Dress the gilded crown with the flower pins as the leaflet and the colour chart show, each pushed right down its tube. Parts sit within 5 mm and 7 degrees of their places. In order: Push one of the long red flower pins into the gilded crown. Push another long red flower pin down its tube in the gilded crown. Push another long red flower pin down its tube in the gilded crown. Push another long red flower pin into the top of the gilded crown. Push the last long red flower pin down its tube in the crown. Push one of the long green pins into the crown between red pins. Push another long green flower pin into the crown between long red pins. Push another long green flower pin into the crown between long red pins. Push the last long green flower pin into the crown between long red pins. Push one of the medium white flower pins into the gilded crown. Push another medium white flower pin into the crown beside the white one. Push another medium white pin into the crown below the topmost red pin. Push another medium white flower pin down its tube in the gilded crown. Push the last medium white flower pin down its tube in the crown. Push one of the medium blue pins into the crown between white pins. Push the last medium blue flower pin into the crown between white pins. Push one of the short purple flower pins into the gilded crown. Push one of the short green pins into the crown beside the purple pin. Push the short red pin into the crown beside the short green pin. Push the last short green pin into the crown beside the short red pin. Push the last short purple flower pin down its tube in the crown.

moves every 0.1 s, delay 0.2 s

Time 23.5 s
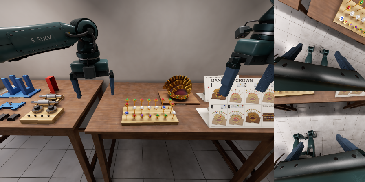C529 R574539318501600500598499519110e619503262 L463557344500600501598500519110e415513287 E489529

hold
R500498500 L500498500
R500493500e500493500 L500493500e500493500
R500486500e500485500 L500485500e500485500
R500479500e500479500 L500479500e500479500
R500474500e499477500 L500475500e501477500
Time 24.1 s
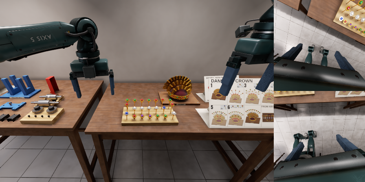C529 R574539318501600500598499519110e619504262 L463556344500600501598500519110e415514287 E489529

R500474500e499477500 L500474500e501477500
R500476500e499477500 L500476500e501478500
R500478500e500478500 L500478500e500478500
R500480500e500479500 L500480500e500479500
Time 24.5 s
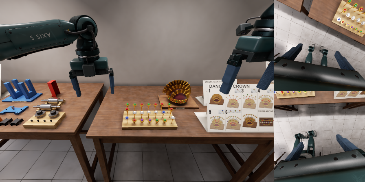C529 R574537318501600500598499519110e619504262 L463555344500600501598500519110e415514287 E489529

R500481500e500480500 L500481500e500480500
R500481500e500480500 L500481500e500481500
R500480500e500480500 L500479500e500480500
R500480500e500480500 L500480500e500480500
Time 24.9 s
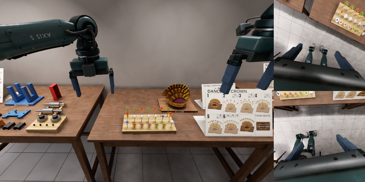C529 R574537318501600500598499519110e618503262 L463555344500600501598500519110e415514287 E489529

R500480500e500480500 L500481500e500480500
R500482500e501481500 L500482500e499480500
R500486500e502483501 L500486500e498482501
Re502490501 L500493500e498490501
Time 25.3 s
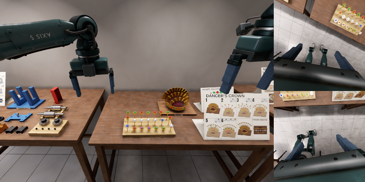C529 R574537318501600500598499519110e618503262 L463555344500600501598500519110e415514287 E489529

L500499500
hold
hold
hold
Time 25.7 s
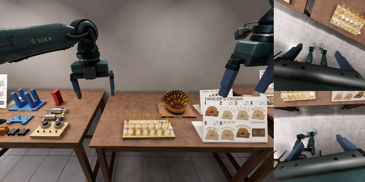C529 R574540318501600500598499518110e619503262 L463557344500600501598500519110e415514287 E489529

L496498497
L492497494
L486495490
L480493485
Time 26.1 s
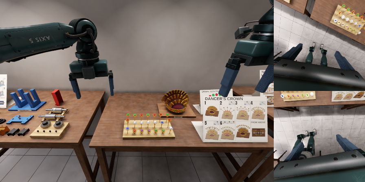C529 R574539318501600500598499519110e619503262 L462557343500600501598500519110e414514286 E489529

L472491480
L467490477
L465489475
L466489474e471497473
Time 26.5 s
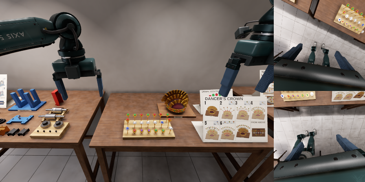C529 R574539318501600500598499519110e619503262 L453553336500600501598500519110e405513281 E489529

L469490476
L472491479
L477493484
L484495490
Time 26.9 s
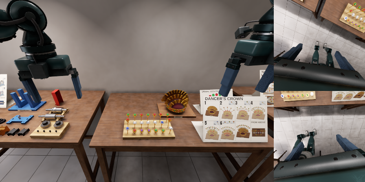C529 R574539318501600500598499519110e619503262 L439549326500600501598499519110e393512270 E489529

L492497494
L497498497
hold
hold
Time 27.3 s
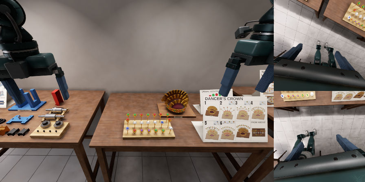C529 R574539318501600500598499519110e619503262 L433547322500600501598500519110e388513265 E489529

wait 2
R501499500500501500500
R502499500501502501500
R504499499501503501500
R506499499501504502500e504504493 L500500500
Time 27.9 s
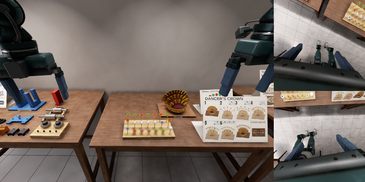C529 R574539318501600500598499518110e619503262 L433547322500600501598500519110e387513264 E489529

R508499499502505503500e505504491
R509499499502507503500e506506490
R510499498502508503500e507508490 L500500500
R511499498503508504500e508511489
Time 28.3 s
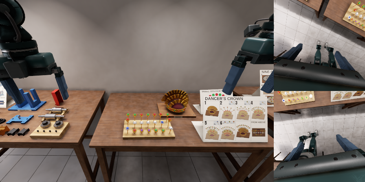C529 R577539318497600503599502511110e621505260 L433547322500600501598500519110e387513264 E489529

R511499499503509505500e509512489
R511501499503510506500e510514489
R511501499503510507500e510516489
R510502499503510507500e509518490
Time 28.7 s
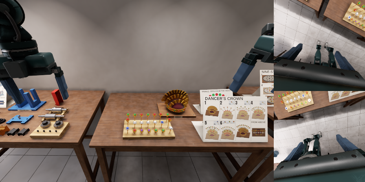C529 R581538317491599508600509498110e624509255 L433547322500600501598500519110e387513264 E489529

R509503500502510508500e509520492
R507503500502510508500e509521492
R505504501502510509500e508522495
R503505502502509509500e507523498
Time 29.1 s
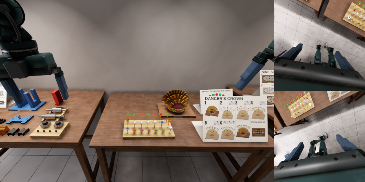C529 R585540317481597514597521484110e629517251 L433547322500600501598500519110e387513264 E489529

R500505504501508509500e507525501
R497504505501507509500e505523504
R493503506501507509500e504523507
R490502507501506509500e503522509
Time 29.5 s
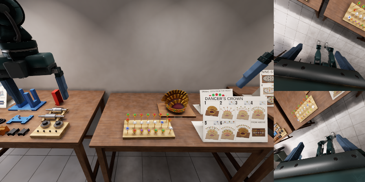C529 R586541318470594519590534473110e632527250 L433547322500600501598500519110e387513264 E489529

R487502507501504509500e501519513
R484501508500503509500e500519516
R480501511499502508500
R477502513497500507500e495516528
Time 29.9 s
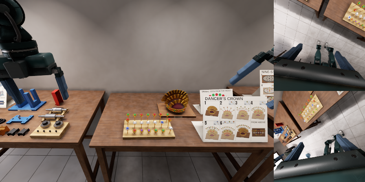C529 R581542321460588523582546467110e633537254 L433547322500600501598500519110e387513264 E489529

R472504515495498506500e492511533 Le500498499
R467505516494496505500e488507537
R460503516493495503500e484501543 Le501499500
R459503515493495499500e481494540
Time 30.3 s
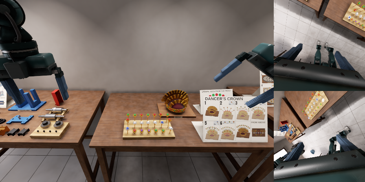C529 R571544326451585519578552465110e631543265 L433547322500600501598500519110e387512264 E489529

R462502511494495496500e480488536
R462502508495494495500e478484535
R463503506495494494500e477480531
R465505505495495492500e477476526
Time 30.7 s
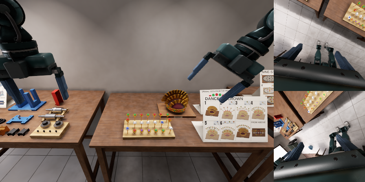C529 R554545332453588506582547466110e623541282 L433547322500600501598500519110e387512264 E489529

R469505503496496490500e476475523
R472504502497496489500e476475520
R477504502498497489500e477475516
R481503503500499489500e479475511
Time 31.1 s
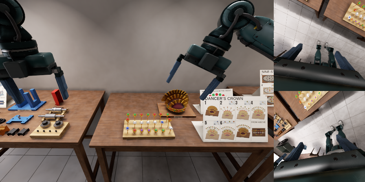C529 R539546334465594497590533470110e613532294 L433547322500600501598500519110e388512264 E489529

R485503503500500489500e480475508
R488502503501501490500e481475505
R491501502501501490500e483478503
R494500502501501491500e484481502
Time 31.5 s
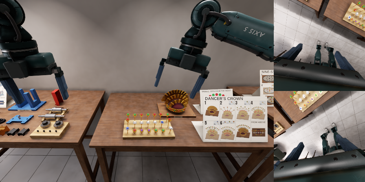C529 R532548335481598495594517471110e604521300 L433547322500600501598500519110e388512264 E489529

R496500503502502492500e486483501
R497500503502502493500e489485499
R498499502502502494500
R499499502501501496500e493490499
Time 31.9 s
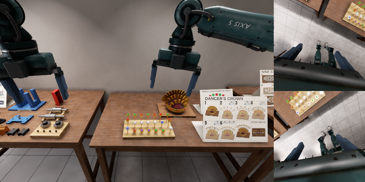C529 R529548336494600498595505469110e597512301 L433547322500600501598500519110e388512264 E489529

R500500502501501497500
hold
hold
hold
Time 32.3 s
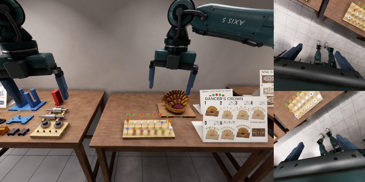C529 R529548337500600500594500467110e593508301 L433547322500600501598500519110e388512264 E489529

E491506
E468522
E438542
E415557
E413558
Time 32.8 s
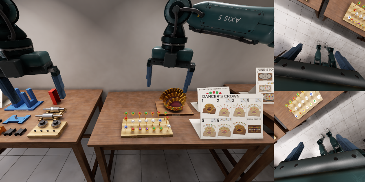C531 R524547338500600500596500470110e590507304 L429547319500600501597500523110e386512260 E487531

E433544
hold
hold
hold
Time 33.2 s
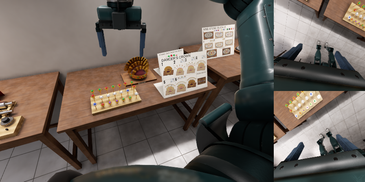C544 R486542342500600500600500504110e560502332 L403542292500600501584500554110e382507222 E468544

hold
hold
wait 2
B503499502
B511496506
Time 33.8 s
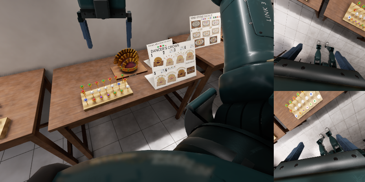C546 R480541341500600500600500510110e554502335 L399541286500600501581500559110e383506215 E464546

B521492513
B532488520
B541485525
B550483530
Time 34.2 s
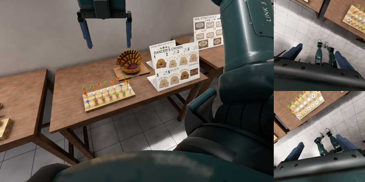C546 R480541341500600500600500510110e555502334 L399541286500600501581500559110e383506215 E464546

B556481534
B561480537
B563479539
B563479539
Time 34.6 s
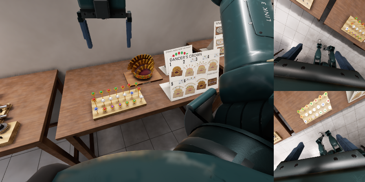C546 R480541341500600500600500510110e556502331 L399541286500600501581500559110e383506214 E464546

B562479538
B559480535
B554481533
B547484529
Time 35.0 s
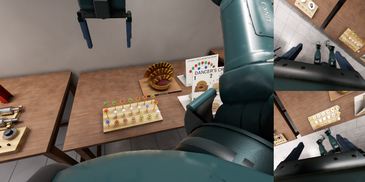C546 R480541341500600500600500510110e556502331 L399541286500600501581500559110e383506213 E464546

B538486524
B529489518
B519493512
B508498505
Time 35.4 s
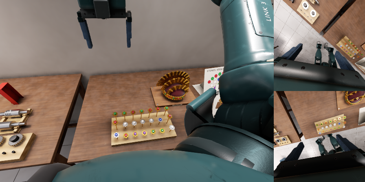C546 R480541341500600500600500510110e555502333 L399541286500600501581500559110e383506214 E464546

hold
hold
hold
hold
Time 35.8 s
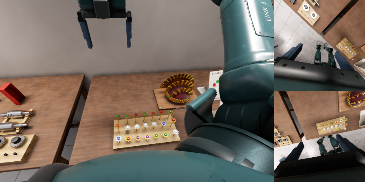C546 R480541341500600500600500510110e554502336 L399541286500600501581500559110e383506216 E464546

hold
hold
hold
hold
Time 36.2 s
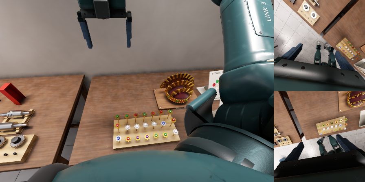C546 R480541341500600500600500510110e554502335 L399541286500600501581500559110e383506215 E464546

R503504500500500500460
R507508500500500500460
R513516500500500500460
R517524500500500500460
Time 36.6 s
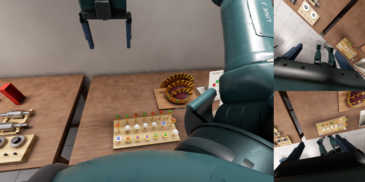C546 R481542341500600500600500510100e554502335 L399541286500600501581500559110e383506215 E464546

R522533499500500500460
R526540499500500500460
R527543499500500500460e529521500
R527543500500500500461e528521498
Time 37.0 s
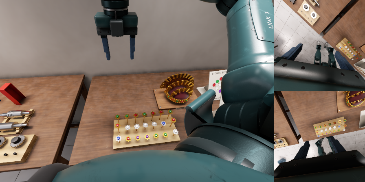C546 R489554341500600500600500510064e562508337 L399541286500600501581500559110e383506215 E464546

R527542500e528521496
R528543500
R529542499500499500500
R531541499
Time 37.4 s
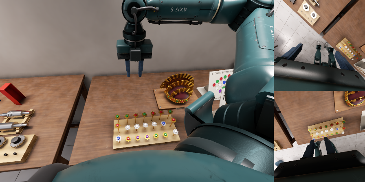C546 R500573341500600500599500510028e575517336 L399541286500600501581500559110e383506215 E464546

R531539500
R531539500500499500500
R532541500
R531542499
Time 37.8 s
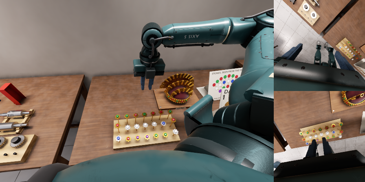C546 R513590341499600500599501511021e587528332 L399541286500600501581500558110e383506215 E464546

R529541499
R527542500
R525540500
R522536500
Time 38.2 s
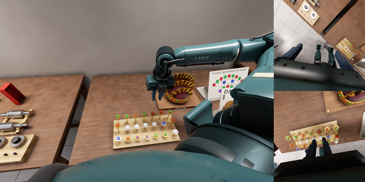C546 R526608341499600500599501512021e597536324 L399541286500600501581500559110e383506215 E464546

R516527500
R510519500
R505511500
R503505500
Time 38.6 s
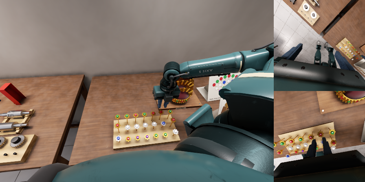C546 R535622340500600500599500513021e602540320 L399541286500600501581500559110e383506215 E464546

R501502500
hold
hold
hold
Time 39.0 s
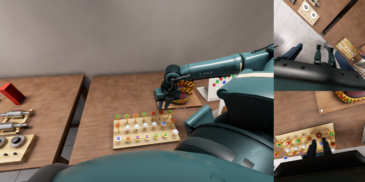C546 R536624341500600500599500513021e602540320 L399541286500600501581500559110e383506215 E464546

hold
R499511502
R499521503500499499500
R499522502
R500516501
R501511500501500500500
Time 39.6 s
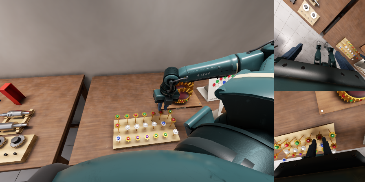C546 R535629341500600500599500513021e600540322 L399541286500600501581500559110e383506215 E464546

R500508500e500505500 Le500500501
hold
R501502500
hold
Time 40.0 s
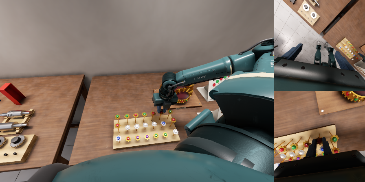C546 R535634342500600501599499514021e598542324 L399541286500600501581500558110e383506215 E464546

hold
R500502500500500500479
hold
hold
hold
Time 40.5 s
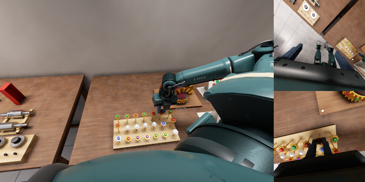C546 R535634342501600501599499514018e598542324 L399541286500600501581500558110e383506215 E464546

R501501500
R501496500
R500490500
R500479500
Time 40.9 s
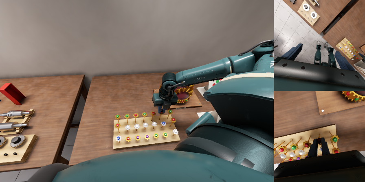C546 R535634341501600500599499514014e598542324 L399541286500600501581500559110e383506215 E464546

R499470503
R495467516500500496500
R492469530500500491500
R490473536501500486500
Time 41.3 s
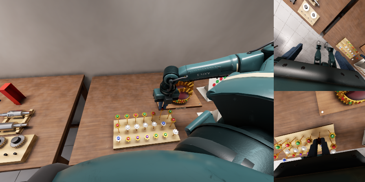C546 R535624343501600501599499513014e601541321 L399541286500600501581500559110e383506215 E464546

R491477535502500483500
R493482528502500482500e461490527
R496486520502501482500e464490522
R497489517503501482500e462493520
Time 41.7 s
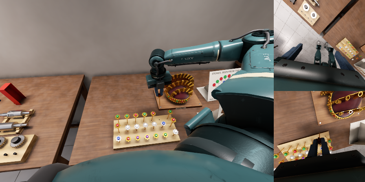C546 R531613357522598502597478513014e590539331 L399541286500600501581500558110e383506215 E464546

R498491517503500482500e463496517
R498492520502500482500
R498492525502500482500
R496490534502500482500
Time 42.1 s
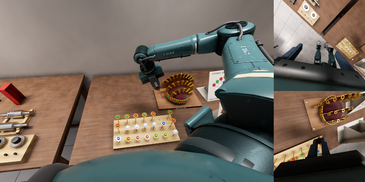C546 R530609365547588505588453510014e574536339 L399541286500600501581500558110e383506215 E464546

R495489542502500483500
R495489544502500486500
R497491542502500490500
R499494534502500494500
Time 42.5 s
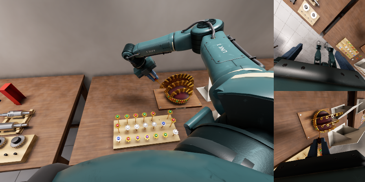C546 R528604379567574506573432508014e556536344 L399541286500600501581500559110e383506215 E464546

R500497523501499496500
R501499513
R502500506
R501501502
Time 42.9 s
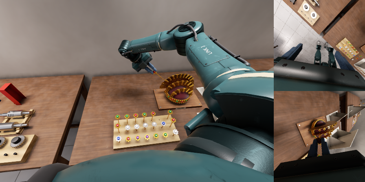C546 R527601392574567507567426507014e543538345 L399541286500600501581500559110e383506215 E464546

hold
hold
R500500500
hold
hold
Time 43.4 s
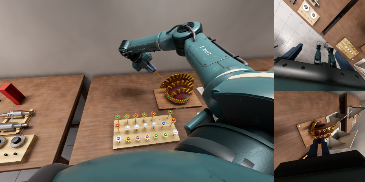C546 R528602393574567507567426507014e543538345 L399541286500600501581500559110e383506215 E464546

R501501499502499499500
R503503498503498498500
R504504499
R506505500
R507508501500500498500
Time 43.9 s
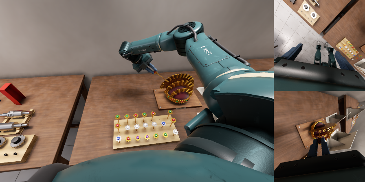C546 R529602392575566511565424506014e543538345 L399541286500600501581500559110e383506215 E464546

R508511501500500496500
R508512501500500496500
R508511501500500496500
R506507501
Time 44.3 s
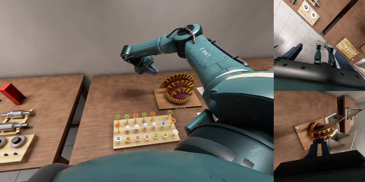C546 R532606393577563511563422506014e544540345 L399541286500600501581500559110e383506215 E464546

R505504500
hold
hold
hold
